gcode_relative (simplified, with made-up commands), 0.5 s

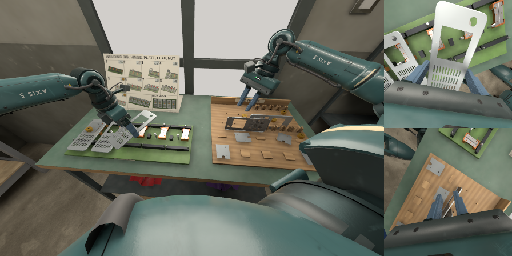R 384 -391 188, 1 29 -96, 97 24 8, 27. L 523 42 118, 0 -17 -99, -90 -43 8, 85. Base. Head -25 46. Camera 102 -34 483, 63 -30 -72, -43 -90 0

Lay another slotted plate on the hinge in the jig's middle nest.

T1 G91 G1 X-25.5 Y-125.6 Z-29.5 A-11.2 B2.3 C-28.4 S27.3
T2 G91 G1 X27.3 Y9.4 Z-41.8 A8.6 B-0.1 C29.6 S74.3
